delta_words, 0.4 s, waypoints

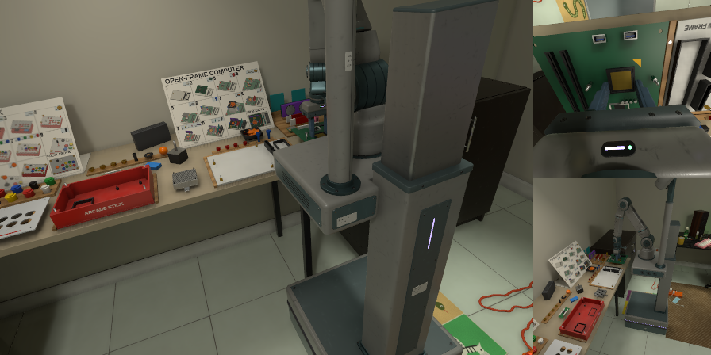R 145 483 1071, -1 100 1, -95 -1 -32, 46. Base. Camera 544, -6 52 85, 99 11 0

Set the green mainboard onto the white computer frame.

R left 136 up 18 near 39 tipaway 0 close 10 B500500500
